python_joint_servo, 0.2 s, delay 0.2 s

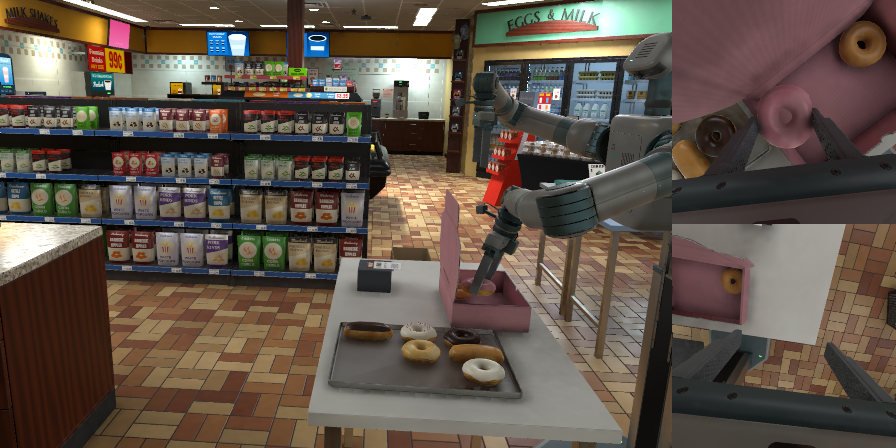R joints 108 64 -79 123 -68 108 -117, 447 -345 414, 0 0 -100, 0 -100 0, 128. L joints 78 36 -99 129 56 -76 66, 506 91 119, 27 -15 -95, -51 -86 -1, 79. Torso joints 777. Base. Camera 830 1578 630, 5 -97 -23, -100 -6 2
right.servo_j([1.877, 1.126, -1.383, 2.153, -1.193, 1.878, -2.043])
right.gripper.move(0.128)
left.servo_j([1.367, 0.631, -1.727, 2.248, 0.972, -1.334, 1.159])
left.gripper.move(0.079)
torso.move(0.777)
base.move(0.000, 0.000, 0.000)

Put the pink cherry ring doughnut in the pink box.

right.servo_j([1.878, 1.126, -1.381, 2.154, -1.191, 1.878, -2.041])
left.servo_j([1.370, 0.370, -1.713, 2.064, 1.014, -1.326, 1.113])
